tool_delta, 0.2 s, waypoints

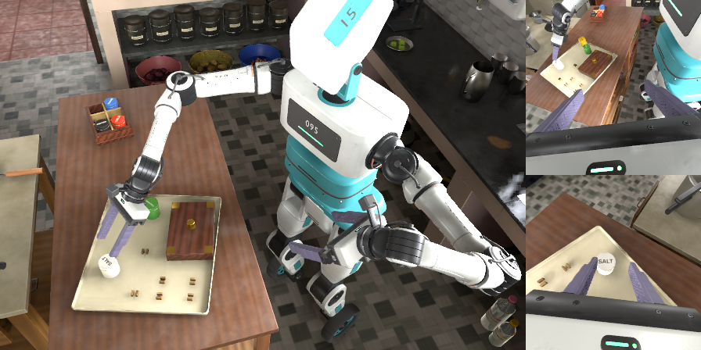R -406 1058 693, -47 79 -40, -64 0 76, 66. L 150 827 585, -49 65 58, 77 0 64, 128. Base. Camera 1164, 2 74 68, 100 -3 0

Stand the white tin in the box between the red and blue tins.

R505483511502501499500 L500500500 B500500500
